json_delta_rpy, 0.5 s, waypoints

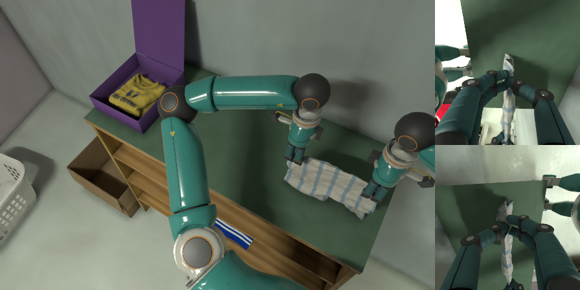R 453 -2 1010, -1 1 -100, -100 -9 1, 0, tips 0 -5 143, 12 6 144, -12 7 145. L 437 189 1010, 1 -2 -100, 100 8 0, 0, tips 0 4 142, 12 -5 144, -12 -5 144. Base. Camera -26 42 1758, 41 37 -83, 61 -79 -6

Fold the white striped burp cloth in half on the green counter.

{"right": {"position": {"x": 17.5, "y": 1.5, "z": -14.7}, "rotation": {"roll": 0.0, "pitch": -0.1, "yaw": 0.0}, "thumb": {"thumb_x": 0.0, "thumb_y": 21.7, "thumb_z": -13.8}, "index": {"index_x": 0.0, "index_y": -16.7, "index_z": -8.7}, "middle": {"middle_x": 0.0, "middle_y": -17.7, "middle_z": -8.8}}, "left": {"position": {"x": 18.4, "y": 1.6, "z": -14.4}, "rotation": {"roll": 0.0, "pitch": -0.1, "yaw": 0.0}, "thumb": {"thumb_x": 0.0, "thumb_y": -21.0, "thumb_z": -13.6}, "index": {"index_x": 0.0, "index_y": 17.4, "index_z": -9.0}, "middle": {"middle_x": 0.0, "middle_y": 16.8, "middle_z": -8.8}}, "base": {"forward": 0.0, "left": 0.1, "turn_left": 0.0}}
